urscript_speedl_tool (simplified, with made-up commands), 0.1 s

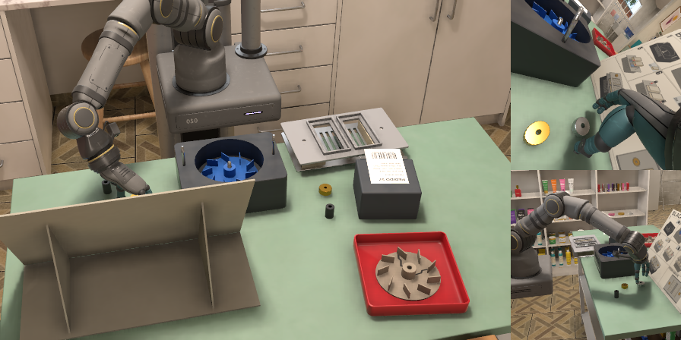R -240 928 997, 0 100 0, 85 0 -53, 62, tips 13 2 105, 20 76 106, 6 76 105. Base. Camera 1748, 0 64 77, 100 0 0

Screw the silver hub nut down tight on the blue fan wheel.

speedl(in_tool([0.011, -0.006, 0.085, 0.00, 0.00, 0.00]), a=5)
rq_move(70)
set_thumb([-0.002, 0.027, 0.000])
set_index([0.000, -0.022, 0.000])
set_middle([0.000, -0.032, 0.000])
set_base([0.000, 0.000, 0.00])
